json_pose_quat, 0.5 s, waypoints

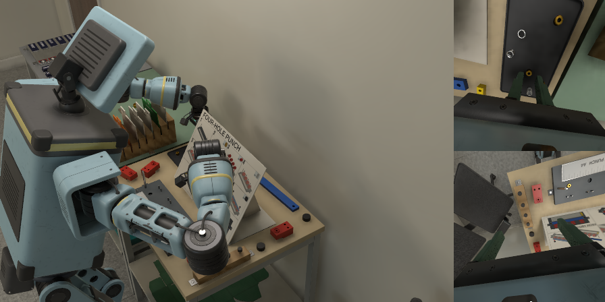R 341 -295 241, 0 0 -100, 1 100 0, 110. L 611 264 49, 1 -1 -100, 1 100 -1, 25. Base. Camera -168 -1279 1280, 40 69 -60, 85 -53 -4
{"right": {"position": [0.341, -0.295, 0.241], "rotation": [0.001, 0.005, 1.000, 0.000], "gripper": 0.110}, "left": {"position": [0.611, 0.264, 0.049], "rotation": [0.003, 0.004, 1.000, -0.005], "gripper": 0.025}, "base": [0.000, 0.000, 0.000]}

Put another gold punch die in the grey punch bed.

{"left": {"position": [0.611, 0.263, 0.022], "rotation": [-0.001, -0.001, 1.000, 0.000]}}
